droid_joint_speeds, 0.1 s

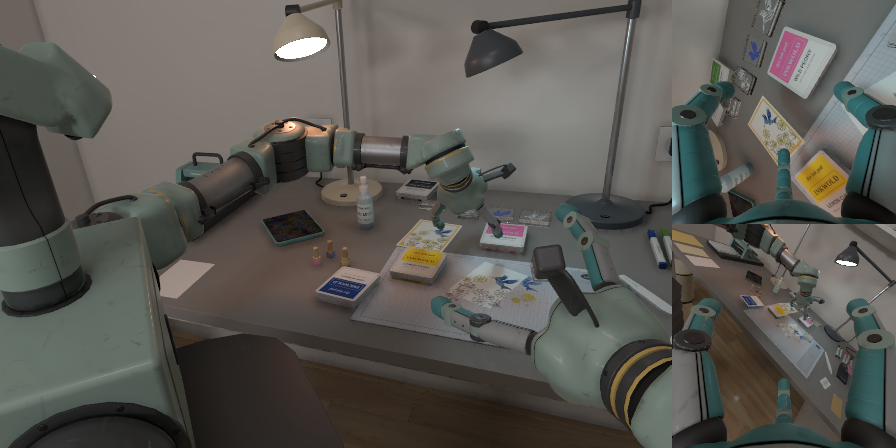R joints 46 39 -6 125 -99 85 -126, 427 -116 1025, 21 96 -18, 98 -22 -1, 142, tips 0 -82 147, 71 41 147, -71 41 147. L joints 97 38 -99 75 -152 91 -66, 716 375 845, 53 40 -75, 24 -92 -33, 119, tips 0 68 146, 59 -34 147, -58 -34 147. Torso joints 184. Camera 128 -442 1309, 30 85 -43, 92 -37 -8

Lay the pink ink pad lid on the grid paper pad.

[-0.04, 0.00, 0.01, 0.02, 0.00, -0.01, -0.01, 0.00, 0.000, 0.000, 0.000, 0.000, 0.000, 0.000, 0.000, 0.000, 0.000, -0.05, -0.44, -0.43, -0.85, 0.15, -0.76, 0.31, 0.16, 0.000, 0.000, 0.000, 0.000, 0.000, 0.000, 0.000, 0.000, 0.000, 0.011]
